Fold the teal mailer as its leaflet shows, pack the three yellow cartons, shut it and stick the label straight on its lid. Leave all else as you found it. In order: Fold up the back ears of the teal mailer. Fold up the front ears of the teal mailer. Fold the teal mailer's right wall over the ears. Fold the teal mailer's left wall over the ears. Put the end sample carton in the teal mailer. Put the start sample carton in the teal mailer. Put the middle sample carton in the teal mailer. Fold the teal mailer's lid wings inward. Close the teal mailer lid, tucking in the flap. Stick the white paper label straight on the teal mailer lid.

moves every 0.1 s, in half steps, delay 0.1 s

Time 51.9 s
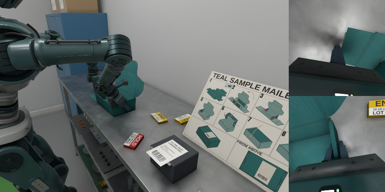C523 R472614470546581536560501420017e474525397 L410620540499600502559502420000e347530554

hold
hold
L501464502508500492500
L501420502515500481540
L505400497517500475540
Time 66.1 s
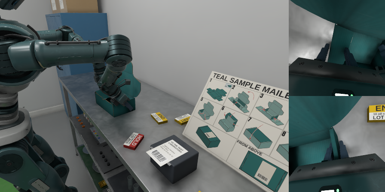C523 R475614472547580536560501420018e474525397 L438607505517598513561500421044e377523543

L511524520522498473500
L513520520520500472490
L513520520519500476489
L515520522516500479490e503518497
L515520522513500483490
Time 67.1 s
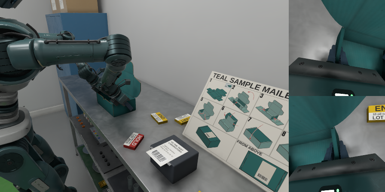C523 R475614472548580536559501420018e474525398 L441613511550579536559499419009e376531543

hold
hold
hold
hold
hold
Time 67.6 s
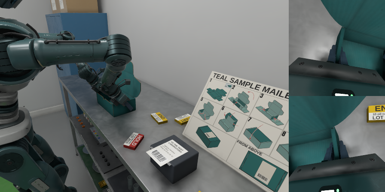C523 R475614472548580536559501420018e474525398 L441613511550579536559499419009e376531543

hold
hold
L505526505500498500500
L502538501500502500500
L500548500
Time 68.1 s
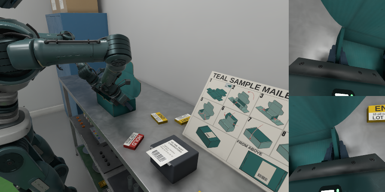C523 R475614472548580536559501420018e474525398 L441613511551578536559499419009e376531543

L498552499
L498550499
L498546499497500503507
hold
L500544500
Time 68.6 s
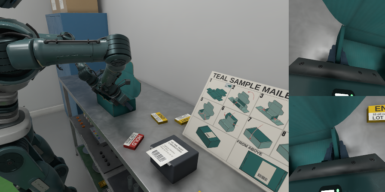C523 R475614472548580536559501420018e474525398 L441615511551578536558500418010e376533543

hold
hold
hold
hold
hold
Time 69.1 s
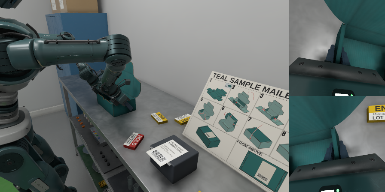C523 R475614472548580536559501420018e474525398 L441616510549581532557498418017e375532543

R497488489501502498512 L496492501507498498513e507492496
R489446480498504501500 L488446497503498503500e497458505
R478412472495504505500 L481406493500498506500
R466412458490502514540 L466402489495502511500
R484438450486506521540 L472428497494514507500e455444521
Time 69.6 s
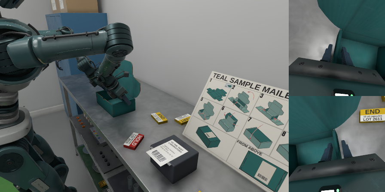C523 R471601466544584531558500418034e474517393 L437603509544584531558500418030e374524545

R509464449483510526540 L481456509496526499500e442460524
R527480443482514530540 L483470516498534493500
R537486439484514531540e500508436 L483474518500538492500
R541492438484514531540e500518436 L484476521500538492500
R543496439482516530500 L486476523500536494500
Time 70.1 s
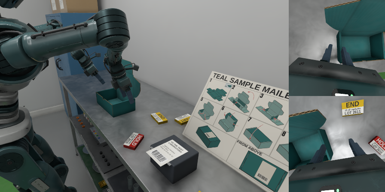C523 R476592451522597514549502413079e473508378 L431591512553584515532496405030e356514551

R546494450482516528500 L483478525498536493500
R551496464485514527500 L485478527498538491500e413510510
R569502483489506518500 L485478527500538492500e416522507
R588506504494500507500 L485480525500538494500e432516501
R596514521498496501500 L490480524500538494500e445512498
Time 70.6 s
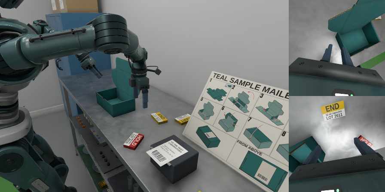C523 R492591442500600500539500408106e474511372 L427584519560580493498494400030e333515555

R593526533 L496480524500538492506e457512497
R579552531500502500500 L500484523500538492500
R559570526501506498500 L505484522498538491500
R534552513 L511486521498538491500
R511520505 L515488521500538492500
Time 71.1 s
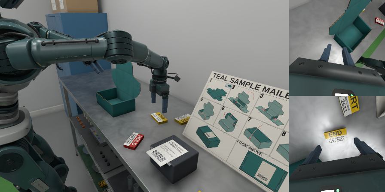C523 R512603449499600500538500408106e475521388 L427579525560574471463494407036e323517554

L520490518500540492500
L525492517498540491500
L531492516498538491500
L533492517498538491500
L533492517498538491500
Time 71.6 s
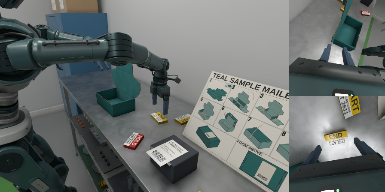C523 R513603450500600500538500408106e475523389 L434576531551569449432497427036e331522555

L529494516500534492500
L518496511502522494500
L505498503501508498500e516496500
L500500500
hold
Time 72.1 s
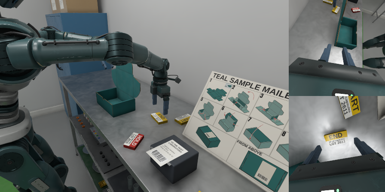C523 R513603450500600500538500408106e475523390 L439575533543567439418500443036e343525555

hold
hold
R498524501500500500497
R496548501500498500496
R498558499
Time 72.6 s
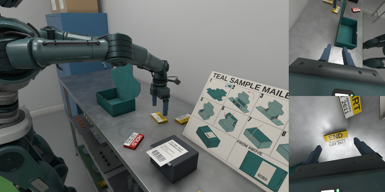C523 R513607450500600500538500408102e475524390 L439575534543567439418500442036e343524555

R500552500500498500497
R498538501
R498524499500500500497
R500510500
R500504500500500500497
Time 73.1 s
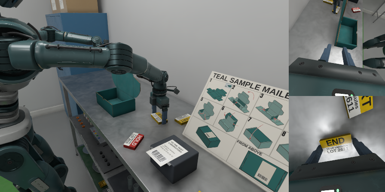C523 R512618450500600500539500408096e475531393 L439575534543567439418500442036e343524555

hold
R500500500500500500497
hold
R500500500500500500497
R500492500
R500456500
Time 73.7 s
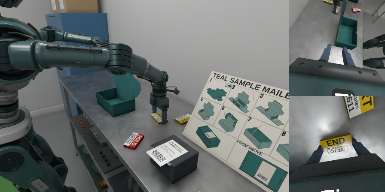C523 R512618450500600500539500408089e474531393 L439575534543567439418500442036e342524555

R499418502
R496400499500498500500
R483404493
R458428481e498446452
R430456469e494452436
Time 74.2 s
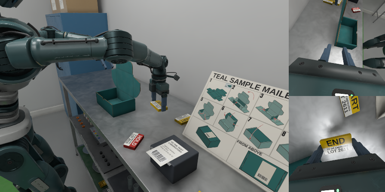C523 R511598449500600500540500408089e475520387 L439575534543567439418500442036e343524555

R413476463500502500500e493464434
R408488465
R406496488499498502500
R409500517499492502500
R419504549499484502500
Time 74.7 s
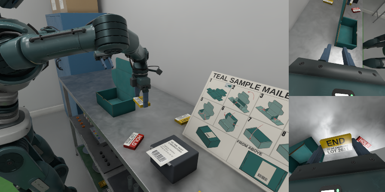C523 R488591441501600500540500408089e473511372 L439575533543567439418500442036e342525555

R433506573499478502500e504496571
R443508584499478502500e500496585
R447506585502480501500
R446506587502486501500
R446506587
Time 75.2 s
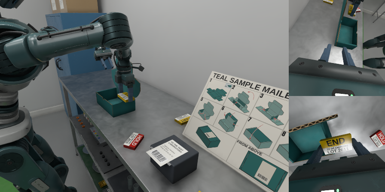C523 R470592460500600500556500417089e474510390 L439575534543567439418500442036e342525555

R448504588
R451510584
R458534572
R467562555e474534568
R481580532e482544547
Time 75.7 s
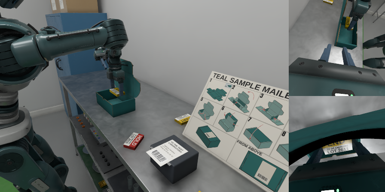C523 R456596483500600500558500418089e468515413 L439575534543567439418500442036e342525555

R493586511
R500574500
R501552498
R500524500
R500506500
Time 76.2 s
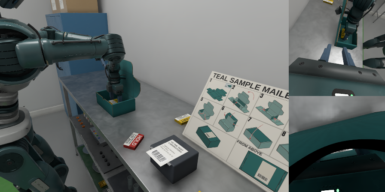C523 R453616487500600500558500418089e465527421 L439575534543567439418500442036e342525555

R501500498
hold
R500500500500500500515
hold
R500500500
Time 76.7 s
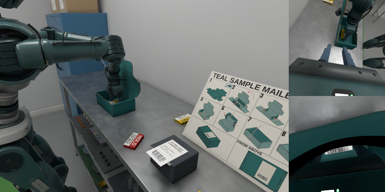C523 R453617487500600500558500418092e465527421 L439575534543567439418500442036e342525555

hold
R500492500
R500456500
R502416499
R509402488501500498500
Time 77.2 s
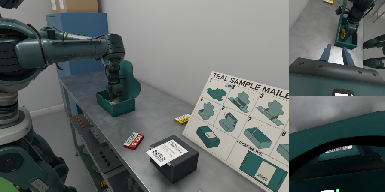C523 R453613487500600500558500418104e465525420 L439575534543567439418500442036e342525555

R517408474503500497500
R528436447507500489500e519438437
R541466424511500482500
R549484414513500481500 L500500500
R552490412513500483464
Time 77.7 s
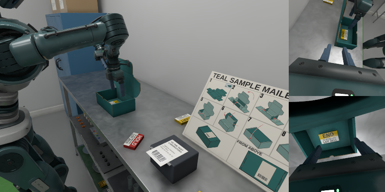C523 R460593476509599506558500418104e470509405 L439575534543567439418500442036e342525555

R552494412513502483500
R552496412513504481500
R554496413514504479500e501516386
R559496416511506480500e496538381
R569498425511506480500e487544391
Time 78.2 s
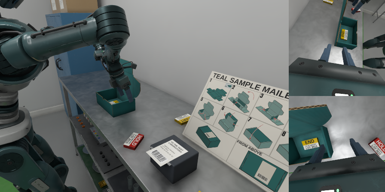C523 R474591452527595519556500417076e473507375 L439575534543567439418500442036e342525555

R580500438511506482500
R592502464507504489500
R601502487
R603504502498500499500
R603504508
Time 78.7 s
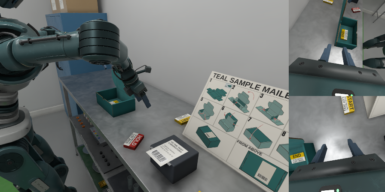C523 R497591438538589525553501415068e470514355 L439575534543567439418500442036e342525555

R601504508
R603506508
R599512509
R594524510
R578550508
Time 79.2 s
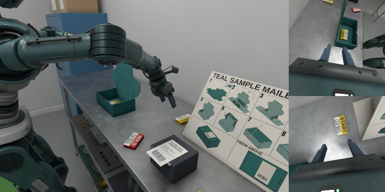C523 R526593441538589524553500415068e473517365 L439575534543567439418500442036e342525555

R559570505
R531550502
hold
hold
hold
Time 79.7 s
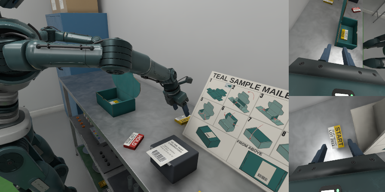C523 R539604442538589525553501415068e475525374 L439575534543567439418500442036e342525555

R512522509498498499497
R522544518498496499496
R524552519500498500497
R523548516
R516536510500498500497
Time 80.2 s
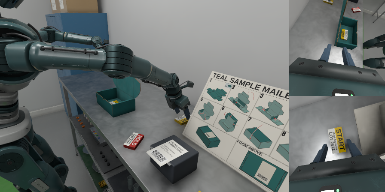C523 R543611445538589525555500416062e475531381 L439575534543567439418500442036e342525555

R509520506
R504508501501500498497
hold
R500500500500500500497
R500500500
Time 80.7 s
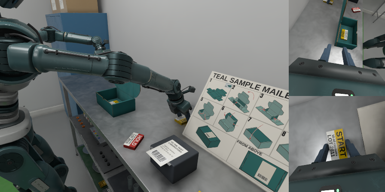C523 R545617447538589525555500417056e475536386 L439575534543567439418500442036e342525555

R500500500500500500497
hold
R500492500500502500497
R500456500
R500416500e506442477
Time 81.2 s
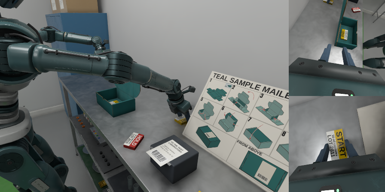C523 R545616447538589525555500416050e475536385 L439575534543567439418500442036e342525555

R492396500
R478404498500502500500
R448432493
R419464487
R401484484
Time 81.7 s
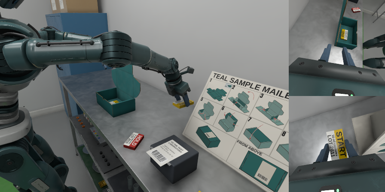C523 R539593446539589524554500416049e475520375 L439575534543567439418500442036e342525555

R396494485
R396500485
R396500485501502502500e488504451
R396498485
R396500485
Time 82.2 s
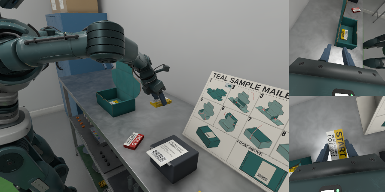C523 R511591441539589524553500415049e472515360 L439575534543567439418500442036e342525555

R396500493
R399500507
R409504532499498502500
R422506560499494502500e521494572
R436508580500492500500e522494599
